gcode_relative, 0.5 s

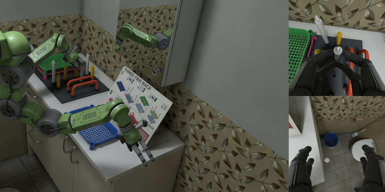R 390 -639 142, 28 -41 -86, -40 -87 28, 126, tips 18 -74 147, 18 74 147, -18 74 147, -18 -74 147. L 709 130 144, 60 -7 -80, -11 -99 0, 13, tips 19 16 145, 18 -13 145, -18 -5 145, -18 5 145. Base. Camera -521 -1215 1142, 70 47 -54, 62 -77 14

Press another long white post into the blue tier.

T2 G91 G1 X-5.5 Y-7.4 Z56.8 A0.0 B0.1 C-0.5 S0.0
T2 M100 (thumb) 0.0 1.8 2.4
T2 M100 (index) 0.0 -2.5 3.3
T2 M100 (middle) 0.0 -1.1 3.5
T2 M100 (ring) 0.0 1.9 3.6
